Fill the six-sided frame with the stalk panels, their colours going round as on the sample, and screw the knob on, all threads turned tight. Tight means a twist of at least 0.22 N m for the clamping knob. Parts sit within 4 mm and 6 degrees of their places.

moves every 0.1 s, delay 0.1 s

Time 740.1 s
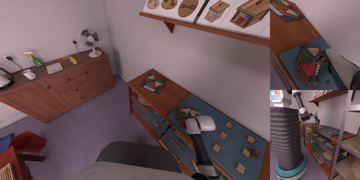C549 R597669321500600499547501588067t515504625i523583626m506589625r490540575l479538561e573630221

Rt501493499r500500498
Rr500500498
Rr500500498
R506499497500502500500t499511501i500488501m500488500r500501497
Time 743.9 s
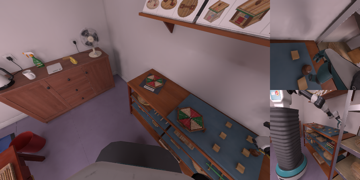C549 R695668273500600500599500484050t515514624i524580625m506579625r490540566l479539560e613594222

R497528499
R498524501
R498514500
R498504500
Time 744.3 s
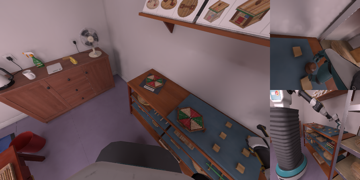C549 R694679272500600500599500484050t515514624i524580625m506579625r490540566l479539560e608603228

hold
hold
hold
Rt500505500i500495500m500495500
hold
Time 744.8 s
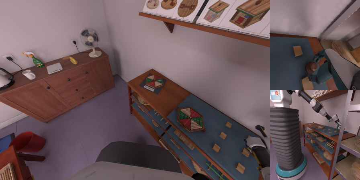C549 R695679272500600500599500484050t515514624i524580625m506579625r490540566l479539560e607604230

Rt500505500i500495500m500495500
Rt500504500i500495500m500495500
Rt500504500i500495500m500495500
Ri500495500m500495500
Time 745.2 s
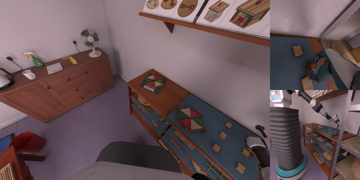C549 R695679272500600500599500484039t515520624i524574625m506574625r490540566l479539560e607604230

Rt500504500i500495500m500495500
Rt500504500i500494500m500495500
Rt500504500i500494500m500495500
Rt500501500i500498500m500499500
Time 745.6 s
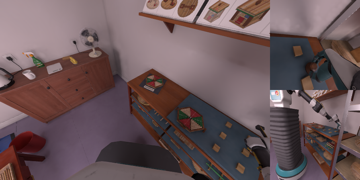C549 R695679272500600500599500484030t515523624i524568626m506567625r490540566l479539560e607604230

Rt501506499i499497499m500498499r500500499l500500499
Rt501512497i499496498m500497498r500500497l501500497
Rt501515497i499494498m500495498
Ri499493498r500500497l501501497
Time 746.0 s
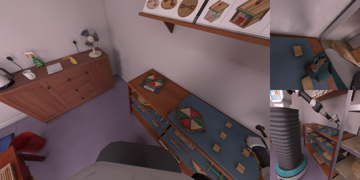C549 R695679272500600500599500484029t515523624i524567626m506566625r490540565l479539559e607604230

R498489500i499492498m500494498r500500497l501500497
R497474500500499501500
R491464500496493505500r500500497l500500498
R479464501490483513500
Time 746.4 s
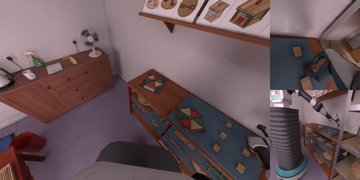C549 R694676272500600500599500485028t515525624i524567625m506566625r490540561l479539555e609601226

R468471503485473520500r500501497l500500498
R461478506482467522500
R459483509483464521500r500501497l500501498
R459486511486462520500
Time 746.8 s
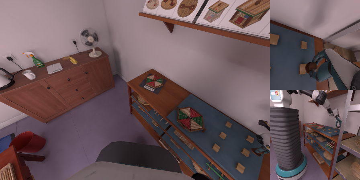C549 R683665273482596479597521514028t515525624i524567625m506566625r490541559l479539553e618583221

R461487512489462519500
R463489513492462518500r500501499l500501499
R465491515494464518500
R466493516495466517500
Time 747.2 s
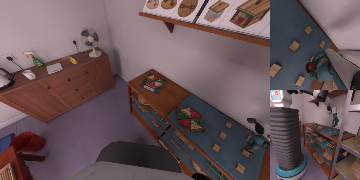C549 R667660277478584450565551556028t515525624i524567625m506566625r490541557l478541551e619579223

R466495518496467516500r499502499l500501500
R467496520497467514500
R469497521499467512500
R471497521501468510500
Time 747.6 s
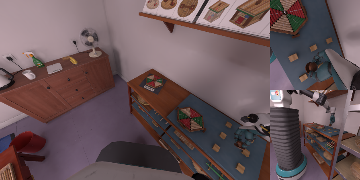C549 R656658283485577438527563572028t515525624i524567625m506566625r490543556l478542551e616588227

R472498522504469511500
R473500523506469512500
R474501523507468513500
R474501523506468513500
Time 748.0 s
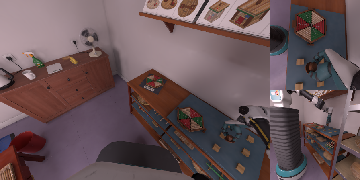C549 R645658292501579439484561578028t515525624i524567625m506566625r490543556l478542551e612596234

R473502525505466514500
R472503528506464513500
R469504531508462513500
R468505532511460512500
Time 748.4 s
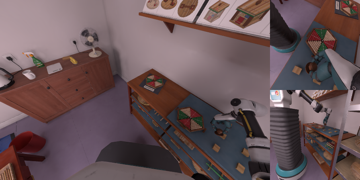C549 R635660302513585449440548564028t515525624i524567625m506566625r490543556l478542551e605604245

R467507533514460512500
R468508534517460513500
R468509535517461515500
R470509535516462517500
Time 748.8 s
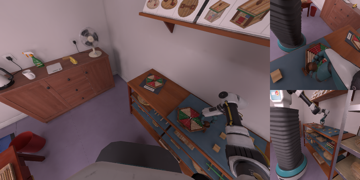C549 R623664316519595475407525527028t515525624i524567625m506566625r490543556l478542551e597610258

R474510531513468516500
R480509524510476513500
R487507514506485508500
R493502505
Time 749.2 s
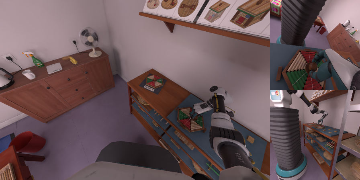C549 R612669329503600498401503486028t515525624i524567625m506566625r490543556l478542551e588606275

hold
hold
R499497498500500500500
hold
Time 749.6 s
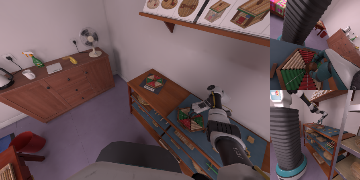C549 R611670331500600500402500480028t515525624i524567625m506566625r490543556l478542551e587604279

hold
hold
hold
hold
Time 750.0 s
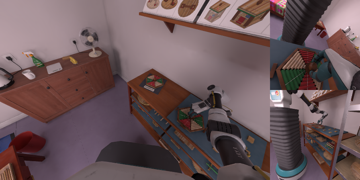C549 R611670331500600500402500480028t515525624i524567625m506566625r490543556l478542551e587604279

R499498498
R499500498
R498502499t502513497
R498503499
hold
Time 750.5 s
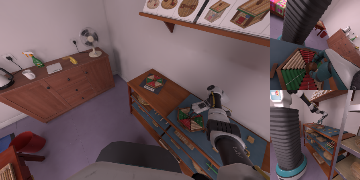C549 R611671331500600500402500480028t515524624i524567625m506566625r490543556l478542551e586604280

hold
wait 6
R499498498
hold
hold
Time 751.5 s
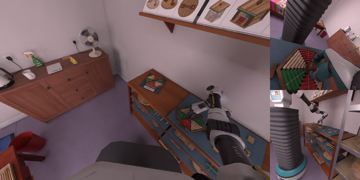C549 R611671331500600500402500480028t515524624i524567625m506566625r490543556l478542551e586603280

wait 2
R498498499
hold
R498499499
R498500499
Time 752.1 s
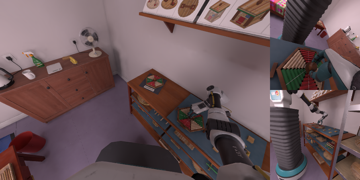C549 R611671331500600500402500480028t515524624i524567625m506566625r490543556l478542551e586603281

R498501499
R498501499
R498501498
R499500498
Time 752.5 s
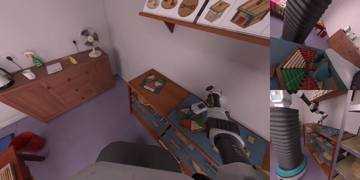C549 R611673331500600500402500480028t515524624i524567625m506566625r490543556l478542551e586602282

R499500498
R498500499
R498500498
hold
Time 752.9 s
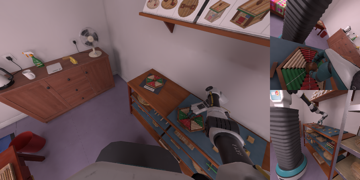C549 R611674331500600500402500480028t516525624i524567625m506566625r490543556l478542551e586602283

R498498498
hold
R499498499
hold
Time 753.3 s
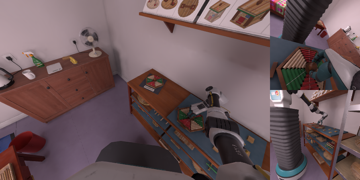C549 R611674331500600500402500480028t516525624i524567625m506566625r490543556l478542551e586602282

Rt500513497
hold
R499498498500502500500
R498498498500506500500
R499498498500512500500
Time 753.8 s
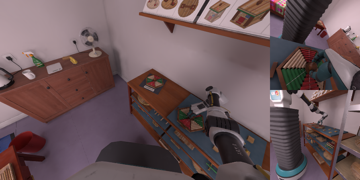C549 R611674331500600500402500481027t515525624i524568625m506566625r490543556l478542551e586601283

R499498499500521500500
R499498499501531499500
R499499499501542499500
R499499498501549500500
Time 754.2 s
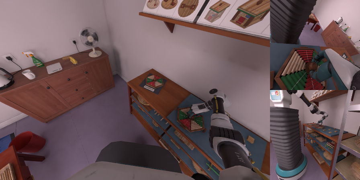C549 R611674331501600500400501508027t514525624i524567625m506566625r490543556l478542551e590608271

R499498499501552501500
R498498499501552501500
R498498499501550500500
R498498499501547500500t503513497
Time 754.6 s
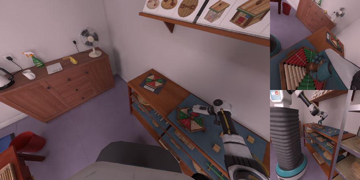C549 R611674331500600499434501575027t513525624i524567625m506567625r490543556l478542551e596615241

R498498500501546500500
R498498501501546500500
R498498501501546500500
R499498500500548499500
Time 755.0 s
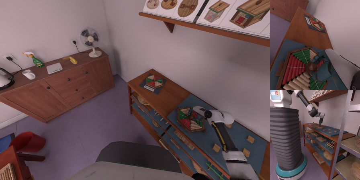C549 R611674331500600500483500599027t514525624i524567625m506567625r490543556l478542551e593618232

R499498500500550499500
R499498500500552499500t504513497
R499498501500555499500
R499499501500557499500
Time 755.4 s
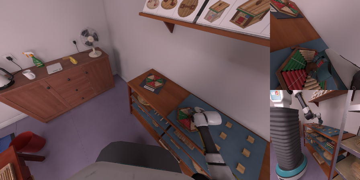C549 R611674331499600500549500587027t514525624i524567625m506567625r490543556l478542551e579628232

R499498501499557499500
R499498501499557499500
R499498501499557499500
R499498501499557499500
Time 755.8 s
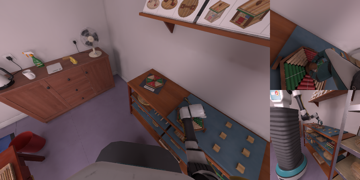C549 R611674331499600501596501529028t514524624i524567625m506566625r490543556l478542551e564632247

R499498501499557499500
R499498501499557499500
R498498501499557500500t504514497
R499498501499556500500
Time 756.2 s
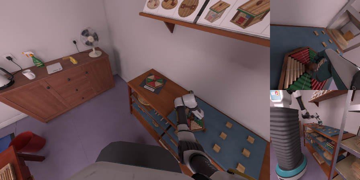C549 R612674331500600501588501453027t514525624i524567625m506566625r490543556l478542551e560627267

R499498501499556500500
R499498500499550500500
R499498500500539500500
R499498500500525500500
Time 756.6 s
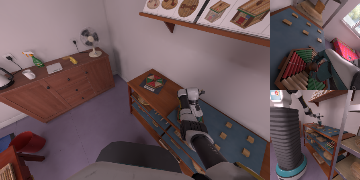C549 R612674331500600500533500406027t514525624i524567625m506567625r490543556l478542551e564612286

hold
R499498500500503501500
hold
R499498500500500500500
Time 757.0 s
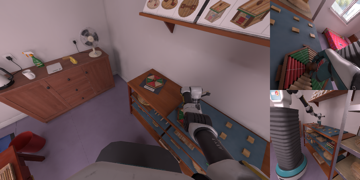C549 R611674331500600500511500401027t514525624i524567625m506567625r490543556l478542551e567606291

Rt503509498i499495499m500496499
R499498500500498500500t501502500i500499500m500499500
R499498500500494500500t500498500i500502500m500501500
R499498500500484500500t500496500i500503500m500503500
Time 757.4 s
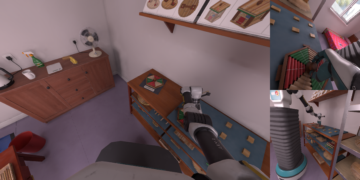C549 R611674331500600500512500401029t514524624i524568626m506568626r490543556l478542551e567606291

R499498499500471500500t500494500i500506500m500506500r500499501l500500501
R499498499500458500500m500506500r500498504l501498503
R498498499500449500500t501498500r500499503l501497504
R498498498500444499500i500501500r500498506l500499504
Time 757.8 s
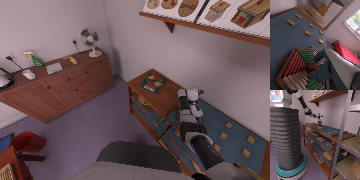C550 R611674331499600500554501416040t514519624i524574626m506574626r490542558l478541553e563615282

R498499498500443499500m500500499r500499504l500500502
R499499499500444499500m500499500r500500504l500500502
R500499499500443500500r500500502
R500498499500443500500r500500502l501500502
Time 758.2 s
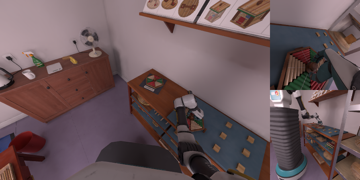C549 R611674331500600500599500488041t515519624i524575626m506574626r490541563l478540557e560630258

R499498499501443500500r500500502
R499498500501444500500r500500502l501500502
R499499500501444500500
R499499500500444500500
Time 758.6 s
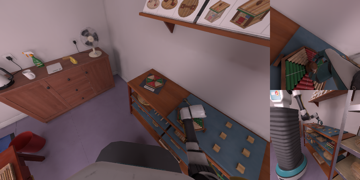C549 R611674331500600500585500553040t515519624i524575626m506574626r490541565l479540558e566633243

R499499500500444501500l500499501
R500499501500446501500
R500499501501450501500
R500498501501452501500
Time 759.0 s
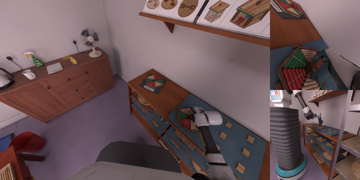C549 R611674331501600499525500597040t515519624i524575626m506574626r490541566l478539560e582626231

R500498500500454501500
R500498500500455502500
R500498501500455502500
R500498501500455501500
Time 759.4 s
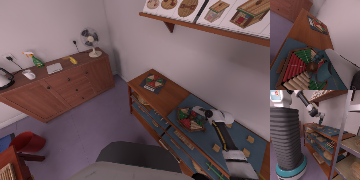C549 R611674331501600500462500592040t515519624i524575626m506574626r490541566l478539560e595617233

R500497501499452501500
R499498500499449501500
R499497501499448501500
R498497500499449501500
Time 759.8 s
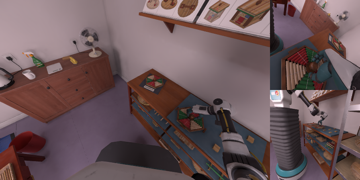C549 R611674331501600501413501549040t515519624i524575626m506574626r490541566l478539560e595614251

R497496500499454501500
R497497499499462501500
R497496499499473500500
hold
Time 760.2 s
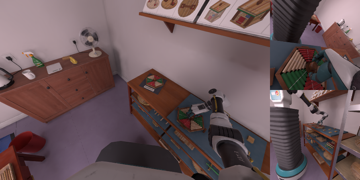C550 R611674331500600501400500492040t515519624i524575626m506574626r490541566l478539560e588606275

R498496497499496500500
hold
hold
R498498499
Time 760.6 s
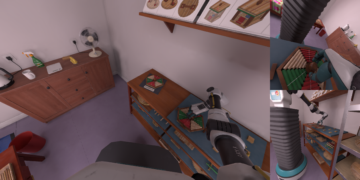C549 R611674331500600501401500484040t515519624i524575626m506574626r490541566l478539560e586603280

hold
hold
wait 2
Rt500505500i500494500m500494500
R499498498500501500500
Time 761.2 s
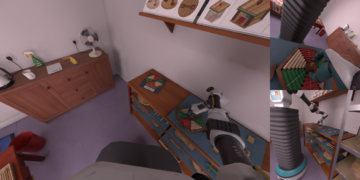C549 R611674331500600500401500485040t515519624i524575626m506574626r490541566l478539560e586603281

R499498499500502500500t500505500i500494500m500494500
R498497499500504500500t500504500i500494500m500494500
R498497499500510499500t500504500i500498500m500499500
R499498498500519499500t500504499i499496499m500498499
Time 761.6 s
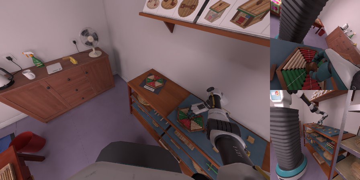C549 R611674331500600500401500487030t515524625i524569626m506568626r490541566l478539560e587603280

R500498498500531500500t501509498i499495498m500496498r500500498l501501498
R500498498501542500500t502513497i499493498m500493497r500500497
R499498498501548500500t502512497l501501497
R499498498501552500500t502512497i498491498m500492497r500500497l501500497
